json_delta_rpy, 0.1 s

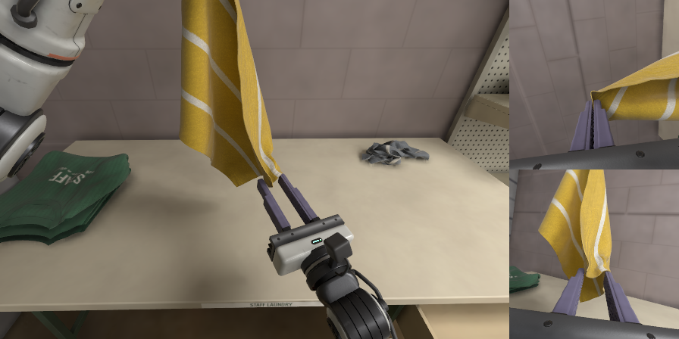R 552 -36 1046, 91 38 16, 38 -92 0, 36. L 642 69 1422, 97 16 -17, -17 0 -98, 2. Base. Head 0 34. Camera 159 0 1346, 83 0 -56, 0 -100 0

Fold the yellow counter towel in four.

{"right": {"position": {"x": -0.3, "y": 0.3, "z": -0.2}}, "left": {"grip": 0.03}}
